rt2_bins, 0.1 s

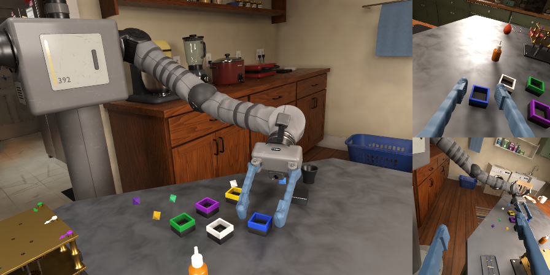R 358 -302 217, 14 95 -29, 90 0 44, 124. L 764 42 34, 32 -86 -40, -94 -35 1, 53. Camera 1026 -309 318, -71 63 -30, 68 73 -7

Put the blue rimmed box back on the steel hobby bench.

0 128 128 128 128 128 128 0 127 133 138 139 132 128 147
